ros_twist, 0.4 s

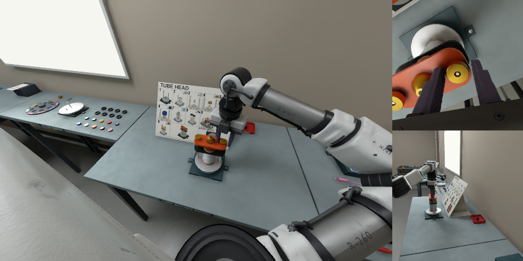R 591 107 181, 0 -1 -100, -2 -100 1, 36. Base. Camera 243 39 545, 65 35 -68, 47 -88 0

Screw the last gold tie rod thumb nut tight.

twist: {linear: {x: 0.000, y: 0.000, z: 0.000}, angular: {x: 0.00, y: 0.00, z: -0.63}}
gripper: {position: 0.000}
cmd_vel: {linear: {x: 0.000, y: 0.000}, angular: {z: 0.000}}
